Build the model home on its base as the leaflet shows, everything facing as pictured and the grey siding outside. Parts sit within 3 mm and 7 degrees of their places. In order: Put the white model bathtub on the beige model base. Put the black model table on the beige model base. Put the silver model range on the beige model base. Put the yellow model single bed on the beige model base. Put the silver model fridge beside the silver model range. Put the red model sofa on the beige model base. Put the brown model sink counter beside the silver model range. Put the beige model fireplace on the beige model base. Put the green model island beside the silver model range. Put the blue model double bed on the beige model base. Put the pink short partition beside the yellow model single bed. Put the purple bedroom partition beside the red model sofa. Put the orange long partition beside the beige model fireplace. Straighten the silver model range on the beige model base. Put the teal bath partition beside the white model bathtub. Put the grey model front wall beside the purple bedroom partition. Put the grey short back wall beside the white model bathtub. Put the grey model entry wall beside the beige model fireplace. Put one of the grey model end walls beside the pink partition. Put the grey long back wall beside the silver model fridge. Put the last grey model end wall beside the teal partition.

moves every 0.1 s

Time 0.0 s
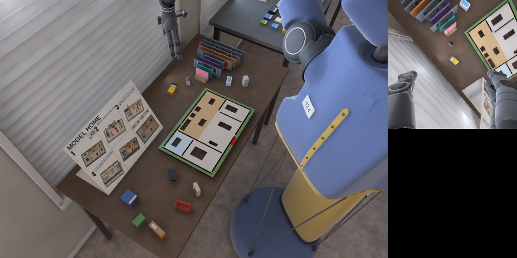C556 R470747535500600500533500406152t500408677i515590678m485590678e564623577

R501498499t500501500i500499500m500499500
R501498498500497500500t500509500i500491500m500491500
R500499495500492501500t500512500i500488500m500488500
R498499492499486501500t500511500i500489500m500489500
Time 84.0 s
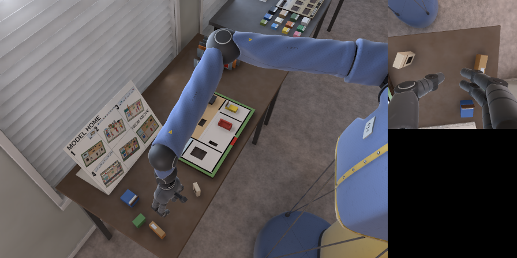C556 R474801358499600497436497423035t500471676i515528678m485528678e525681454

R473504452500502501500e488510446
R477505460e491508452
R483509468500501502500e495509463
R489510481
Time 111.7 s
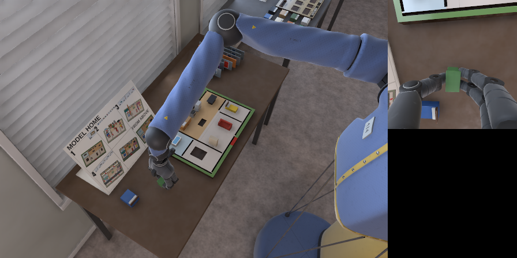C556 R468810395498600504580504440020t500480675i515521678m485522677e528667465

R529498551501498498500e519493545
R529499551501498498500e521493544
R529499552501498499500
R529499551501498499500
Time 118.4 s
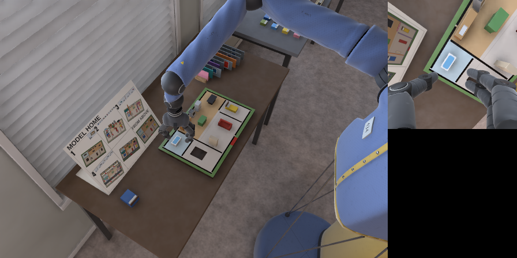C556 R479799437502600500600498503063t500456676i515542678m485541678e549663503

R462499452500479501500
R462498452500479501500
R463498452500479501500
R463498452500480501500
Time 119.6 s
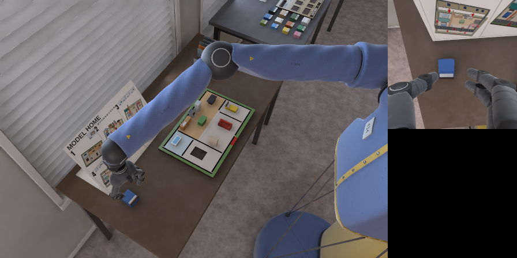C556 R433803377503600501559497581063t500456676i515542678m485541678e521673424

R496512493e500525484
R499506499501500502500
R502503500
hold
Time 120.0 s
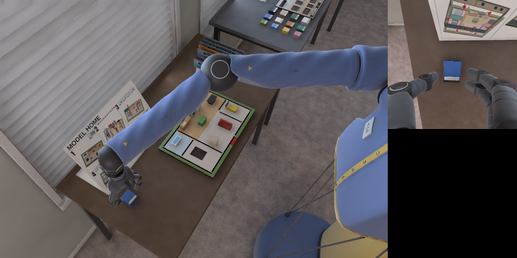C556 R431806375502600502557497582063t500456676i515542678m485541678e521678421

R501499500500500500500
R501499499
hold
hold
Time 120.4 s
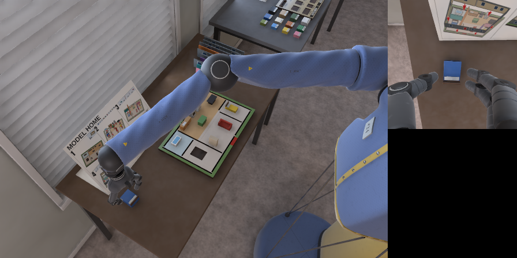C556 R431807375502600502557497582063t500456676i515542678m485541678e521678421

hold
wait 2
R503499500
hold
hold
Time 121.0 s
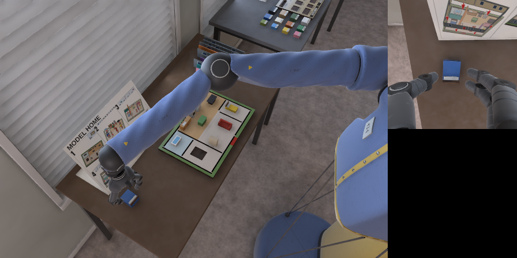C556 R432807375502600502557497582063t500456676i515542678m485541678e521678421

hold
R502505499
R503512499
R503517499
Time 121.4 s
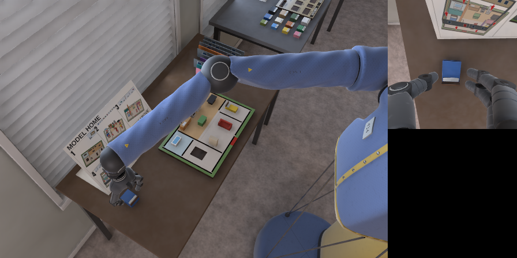C556 R432810375502600502557497582063t500456676i515542678m485541678e521680421

R502518499
R502516499
R501511500
R501504500
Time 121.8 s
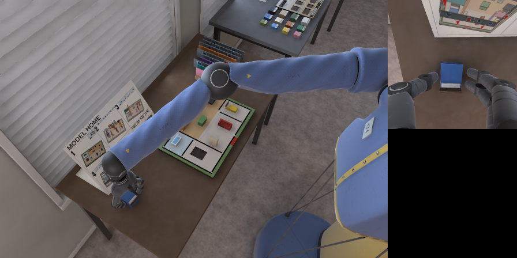C556 R432817375502600502557497582063t500456676i515542678m485541678e521685419

R502501499
hold
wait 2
Rt500505500i500495500m500496500
hold
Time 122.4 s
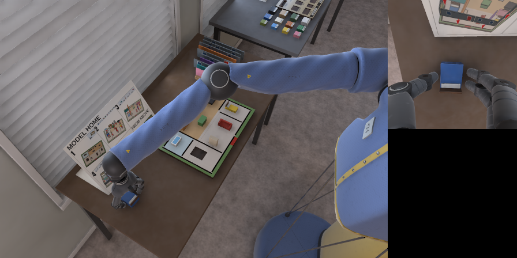C556 R432817375502600502557497582062t500457676i515541678m485541678e521686419

Ri500495500m500496500
Rt500504500i500495500m500496500
Rt500504500i500495500m500496500
Rt500504500i500495500m500496500
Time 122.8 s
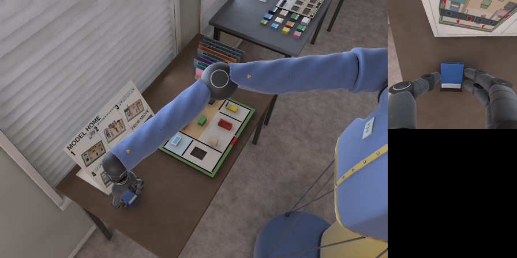C556 R432817375502600502557497582050t500463676i515535678m485536678e521686419

Rt500504500i500495500m500496500
Rt500499500i500500499m500496500
Rt500504499i500496499
Rt500515496i500488497m500490498
Rt500526492i500481495m500483495
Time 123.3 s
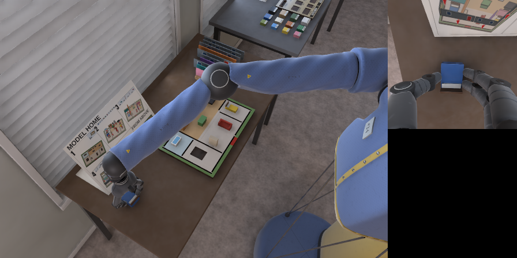C556 R432817375502600502557497582045t500465676i515532678m485533678e521686419

Rt500528491i500479494m500480494
R503496501500502500500t500528491i500477494m500479494
R506491503500505500500
R511488507500512501500
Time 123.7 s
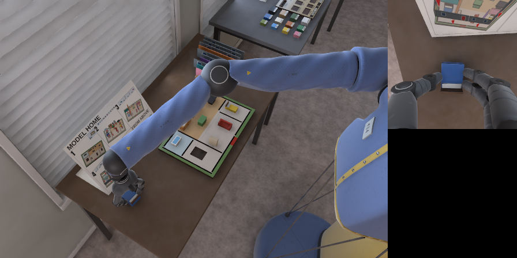C556 R434815376502600502562497579044t500466676i515532678m485532678e521684421

R518488512501520501500i500477493
R524489517501527500500
R529491520500533500500
R533493523500538500500
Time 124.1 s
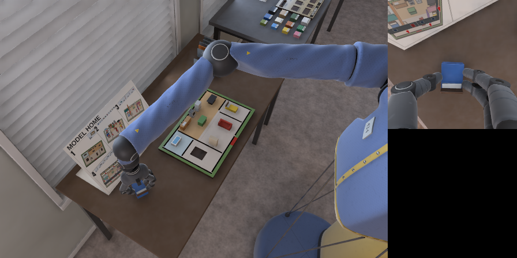C556 R444811384501600502590498544044t500466676i515532678m485532678e523682441

R535494525501541499500
R535495524501541499500
R536497523501541499500e514511541
R536498524501541499500
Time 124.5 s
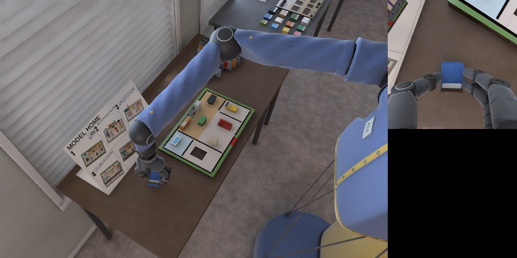C556 R459809396502600502598498482044t500466676i515532678m485532678e528686464

R535498524501541498500
R535499524501542498500
R535500524501541498500
R534499524500540498500e519502535
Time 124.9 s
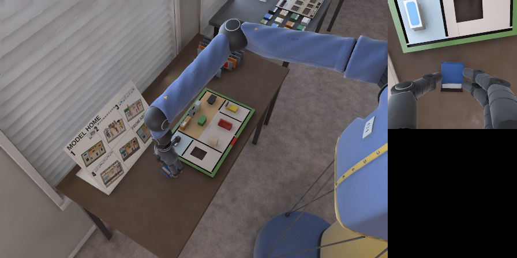C556 R474809408504600501568498427044t500466676i515532678m485532678e537692482

R534500523500540498500e517488532
R534499523501540498500e517483530
R534498524500541498500e519483531
R534498524500541498500e524493534
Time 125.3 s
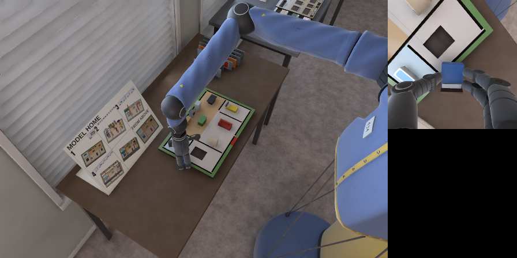C556 R489809419506600498512497401044t500466676i515532678m485532678e545685498

R534499524500540498500e529507536
R532500522499536498500e530512534
R526499518499530499500e526508528
R520499513500524499500e520508520
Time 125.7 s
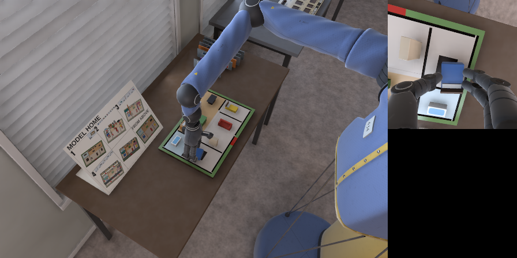C556 R501810429505600494461497408044t500466676i515532678m485532678e558687513

R514499508500517499500e515507514
R509499504500510499500
hold
hold
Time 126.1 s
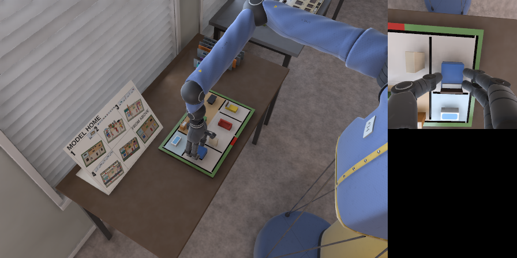C556 R504810431505600493450497414044t500466676i515532678m485532678e562689517

hold
R501499499
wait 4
R500499499
R499499499
hold
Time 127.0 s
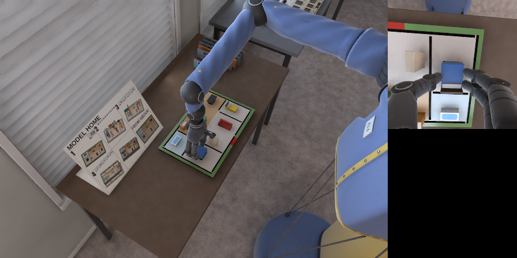C556 R504810431505600493450497413044t500466676i515532678m485532678e562689517

hold
hold
R502499499
R502501498500501501500
R503503498500501502500
